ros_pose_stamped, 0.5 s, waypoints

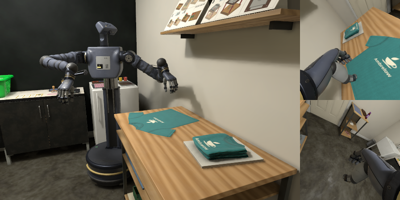R 650 -76 983, 0 0 -100, 100 -6 0, 50, tips 15 14 125, 21 79 125, 4 80 125, -12 80 122, -28 82 109. L 437 554 1007, 3 4 -100, -84 -54 -5, 50, tips 15 -14 125, 21 -80 125, 4 -80 125, -12 -80 122, -28 -82 109. Base. Camera 1789 484 1300, -96 -5 -26, -5 100 -1
right_pose: {position: {x: 0.6503, y: -0.0765, z: 0.9826}, orientation: {x: 0.729, y: 0.685, z: -0.001, w: 0.000}}
right_gripper: {position: 0.0503}
right_thumb: {thumb_x: 0.0149, thumb_y: 0.0143, thumb_z: 0.1245}
right_index: {index_x: 0.0210, index_y: 0.0795, index_z: 0.1253}
right_middle: {middle_x: 0.0041, middle_y: 0.0798, middle_z: 0.1254}
right_ring: {ring_x: -0.0124, ring_y: 0.0798, ring_z: 0.1217}
right_little: {little_x: -0.0278, little_y: 0.0820, little_z: 0.1095}
left_pose: {position: {x: 0.4367, y: 0.5540, z: 1.0065}, orientation: {x: -0.878, y: 0.477, z: -0.005, w: 0.026}}
left_gripper: {position: 0.0503}
left_thumb: {thumb_x: 0.0151, thumb_y: -0.0143, thumb_z: 0.1245}
left_index: {index_x: 0.0210, index_y: -0.0795, index_z: 0.1253}
left_middle: {middle_x: 0.0041, middle_y: -0.0797, middle_z: 0.1253}
left_ring: {ring_x: -0.0124, ring_y: -0.0801, ring_z: 0.1217}
left_little: {little_x: -0.0278, little_y: -0.0820, little_z: 0.1095}
base: {forward: 0.0000, left: 0.0000, turn_left: 0.000}

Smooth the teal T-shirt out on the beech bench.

right_pose: {position: {x: 0.6503, y: -0.0766, z: 0.9822}, orientation: {x: 0.729, y: 0.685, z: -0.001, w: 0.000}}
right_thumb: {thumb_x: 0.0151, thumb_y: 0.0140, thumb_z: 0.1245}
right_index: {index_x: 0.0210, index_y: 0.0796, index_z: 0.1253}
right_middle: {middle_x: 0.0041, middle_y: 0.0797, middle_z: 0.1254}
right_ring: {ring_x: -0.0125, ring_y: 0.0796, ring_z: 0.1217}
right_little: {little_x: -0.0274, little_y: 0.0827, little_z: 0.1092}
left_pose: {position: {x: 0.4271, y: 0.5369, z: 0.9935}, orientation: {x: -0.882, y: 0.470, z: -0.001, w: 0.003}}
left_thumb: {thumb_x: 0.0152, thumb_y: -0.0140, thumb_z: 0.1246}
left_index: {index_x: 0.0210, index_y: -0.0797, index_z: 0.1253}
left_ring: {ring_x: -0.0125, ring_y: -0.0800, ring_z: 0.1216}
left_little: {little_x: -0.0274, little_y: -0.0827, little_z: 0.1092}
